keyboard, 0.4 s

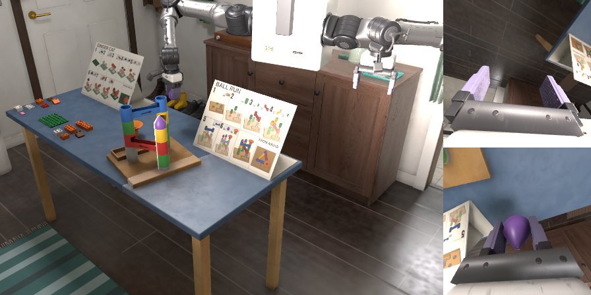R -224 731 1775, 1 100 0, -57 1 82, 44. L 472 495 1249, 0 100 0, -87 0 49, 94. Base. Camera 915, 0 50 87, 100 1 0

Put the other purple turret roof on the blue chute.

R> a8 r79 s78 x11
